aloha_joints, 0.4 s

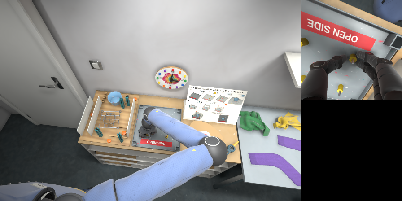R joints 86 63 -117 113 -57 -16 31, 616 -416 30, 8 2 -100, -26 97 0, 26, tips 0 -25 177, 15 23 178, -15 24 178. Torso joints 826. Base. Camera 131 -499 1312, 52 6 -85, 11 -99 0
[1.501, 1.094, -2.050, 1.971, -1.003, -0.283, 0.547, 0.17, 0.000, -0.025, 0.177, 0.015, 0.023, 0.178, -0.015, 0.024, 0.178, 0.826, 0.000, 0.000, 0.000]

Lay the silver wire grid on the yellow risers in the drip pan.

[1.569, 1.117, -2.040, 2.019, -1.069, -0.253, 0.583, 0.17, 0.000, -0.024, 0.177, 0.015, 0.023, 0.178, -0.015, 0.025, 0.178, 0.822, 0.000, 0.000, 0.000]
